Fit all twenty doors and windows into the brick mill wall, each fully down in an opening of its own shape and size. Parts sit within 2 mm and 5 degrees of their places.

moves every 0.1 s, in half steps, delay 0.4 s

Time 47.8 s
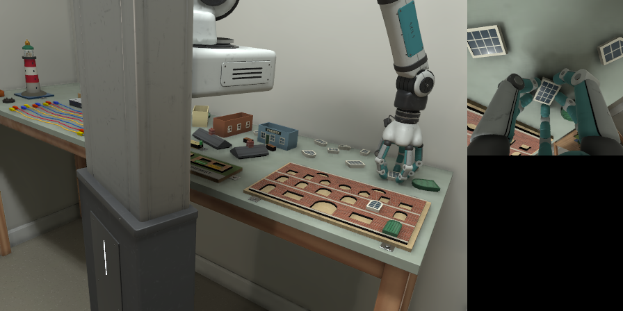C520 R614595484500600500561500421040t500475648i534490646m515521648r481527647l469490647e558450464

R468468454500474500500
R459476441500468500500
R456484436500464500500
R454488434500462500500
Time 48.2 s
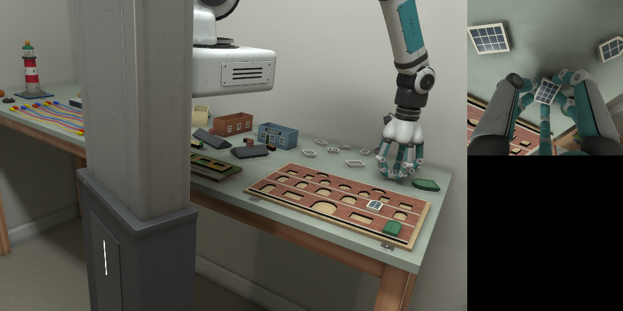C520 R614593483500600500562500422038t500475647i532489646m515520647r482525647l473491646e557447463

R454490434500460500500
R455488434500460500500
R453490433498462501500
R453494433498462501500
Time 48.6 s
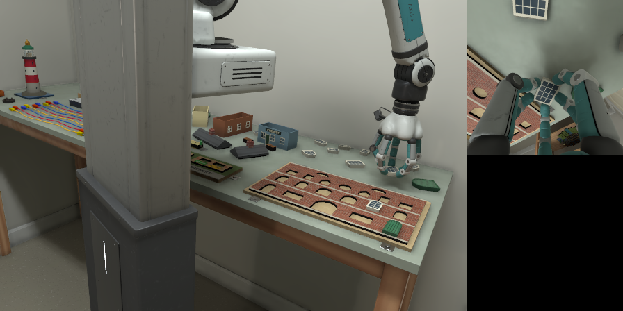C520 R606587471500600500579500439038t500475647i532489646m515520646r482525646l473491646e553438457

R455496434500460500500
R455496434500460500500
R455498434500462500500
R453502433498462501500
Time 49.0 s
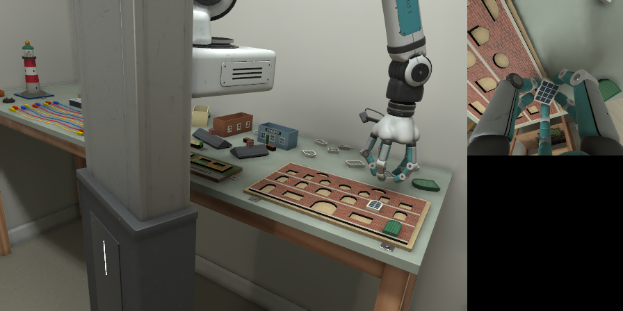C520 R596585457500600500594500465038t500475647i532489646m515520646r482525646l473491646e550432449

R453504433498460501500t500504498i497502499m498496498r503498499l502501499
R453504435500460500500
R453506435500462500500
R456508436500462500500
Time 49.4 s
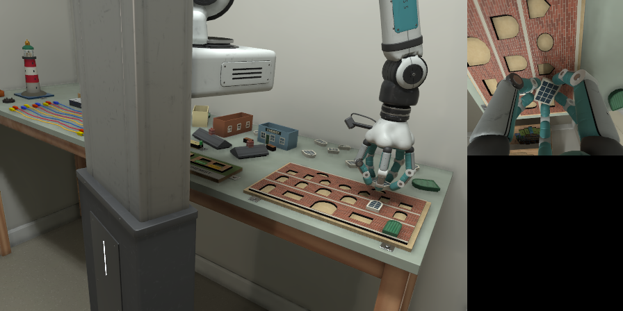C520 R588585444500600500599500490038t500475647i532489646m515520646r482525646l473491646e547428440

R462512446498468501500
R469516458498474501500
R480514475500484500500
R489510488
